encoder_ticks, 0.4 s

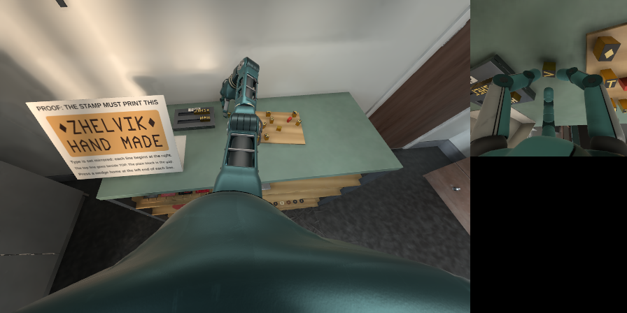R joints 11 64 38 35 -82 141, 678 -36 36, -15 17 -97, -82 -57 3, 31, tips 0 -24 153, 21 12 152, -21 12 152. Torso joints 501. Base. Camera 97 -7 599, 50 -5 -86, -11 -99 0
2177,2781,2485,2446,1110,3649,31,0,-24,153,21,12,152,-21,12,152,501,0,0,2048

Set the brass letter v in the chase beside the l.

2177,2779,2470,2447,1124,3639,21,0,-18,152,17,10,152,-17,10,152,501,0,0,2048
